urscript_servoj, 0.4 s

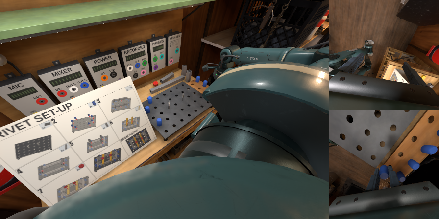R joints 89 110 -107 90 -90 72 -59, 227 -641 95, 0 0 -100, 64 -77 0, 24. L joints -3 98 6 142 -83 84 -41, 272 309 213, 1 -1 -100, 100 -7 1, 110. Torso joints 465. Base. Head -49 48. Camera 81 -59 551, 44 -50 -75, -75 -66 0
servoj([1.5589, 1.9138, -1.8708, 1.5788, -1.5699, 1.2571, -1.0280]) # right
rq_move(199) # right
servoj([-0.0559, 1.7140, 0.0980, 2.4817, -1.4552, 1.4728, -0.7237]) # left
rq_move(0) # left
set_torso([0.465])
set_base([0.000, 0.000, 0.0000])
set_head([-0.8495, 0.8404])

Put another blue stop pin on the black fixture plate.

servoj([1.5584, 1.9443, -1.8406, 1.9190, -1.6705, 1.3049, -0.1000]) # right
rq_move(255) # right
servoj([-0.0567, 1.7121, 0.0955, 2.4816, -1.4590, 1.4719, -0.7239]) # left
set_base([0.000, 0.000, 0.0002])
